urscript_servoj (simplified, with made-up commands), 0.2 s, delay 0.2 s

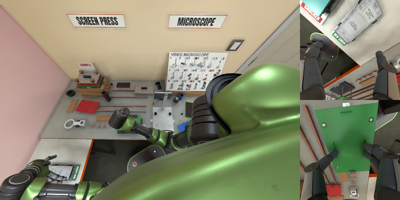R joints -44 -1 121 -39 -104 -121, 389 -13 114, -1 1 -100, -86 50 2, 60, tips 0 -37 145, 12 40 147, -12 40 146. L joints 51 -12 135 24 -90 149, 320 442 133, 0 0 -100, 98 21 0, 126, tips 0 75 145, 12 -74 147, -12 -74 147. Torso joints 632. Base. Camera 92 -32 823, 46 -26 -85, -49 -87 0
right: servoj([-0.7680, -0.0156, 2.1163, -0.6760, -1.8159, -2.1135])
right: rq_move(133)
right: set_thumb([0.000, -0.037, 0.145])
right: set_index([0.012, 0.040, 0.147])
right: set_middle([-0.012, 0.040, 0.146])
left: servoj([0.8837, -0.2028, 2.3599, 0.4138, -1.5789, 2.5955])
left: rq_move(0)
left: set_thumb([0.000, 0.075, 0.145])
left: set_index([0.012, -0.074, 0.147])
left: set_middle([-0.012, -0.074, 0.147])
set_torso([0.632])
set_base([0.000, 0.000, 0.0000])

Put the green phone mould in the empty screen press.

right: servoj([-0.7699, -0.0585, 2.0183, -0.6596, -1.7069, -2.0236])
right: rq_move(163)
right: set_thumb([0.000, -0.024, 0.143])
right: set_index([0.012, 0.030, 0.145])
right: set_middle([-0.012, 0.029, 0.145])
set_base([0.000, 0.000, -0.0002])
